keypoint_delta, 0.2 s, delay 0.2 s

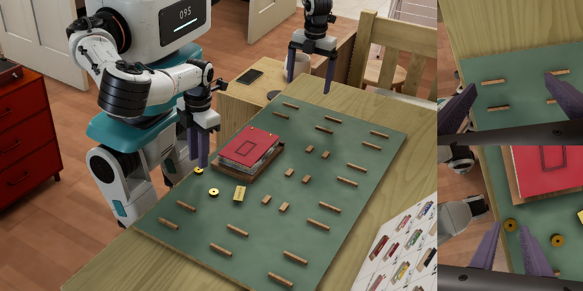R -43 786 1028, 0 100 0, 59 0 -81, 34. L 296 738 1369, 0 100 0, 84 0 -55, 117. Base. Camera 844, 1 58 81, 100 -1 0

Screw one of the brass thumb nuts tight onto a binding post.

R500519499501500501501500501 L500500500 B500500500
